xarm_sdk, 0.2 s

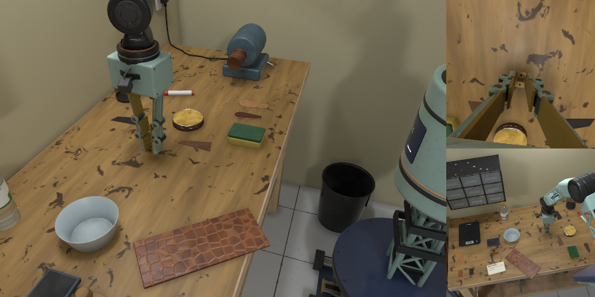R 792 281 50, 1 0 -100, 99 -12 1, 21. Camera 384 926 613, 25 -75 -62, -95 -32 0
arm.set_servo_cartesian([791.5, 281.2, 49.9, 179.7, -0.3, 83.3])
arm.set_gripper_position(102)

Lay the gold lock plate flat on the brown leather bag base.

arm.set_servo_cartesian([759.2, 314.9, 69.9, 180.1, 0.0, 83.3])
arm.set_gripper_position(1)
